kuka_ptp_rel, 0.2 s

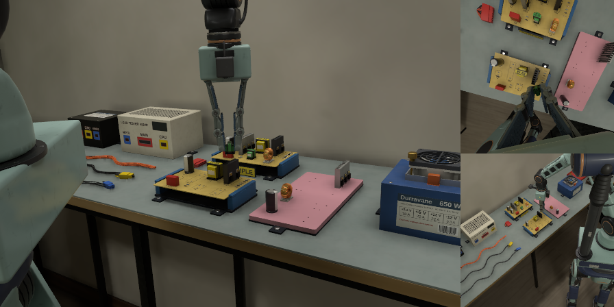R joints -40 40 21 100 -20 44 -14, 310 420 127, 0 -1 -100, 100 -8 0, 17. Torso joints 407. Base. Camera 266 -428 350, 5 96 -28, 100 -7 -5

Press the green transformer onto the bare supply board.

PTP_REL {A1 2.11, A2 -0.68, A3 5.25, A4 3.61, A5 -4.41, A6 -1.31, A7 -15.07}
GRIP(0.0)
